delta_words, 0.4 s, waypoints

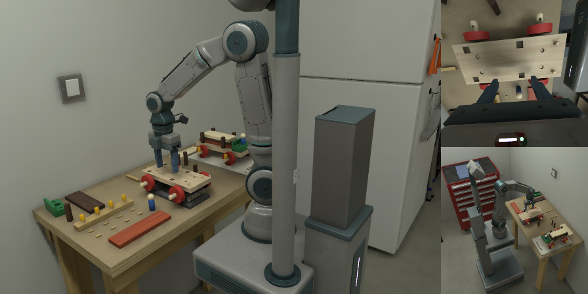R -201 452 1053, 0 100 0, 76 0 -65, 69. Base. Camera 575, -2 35 94, 100 5 0

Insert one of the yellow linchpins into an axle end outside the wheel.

R left 150 down 53 near 42 cw 1
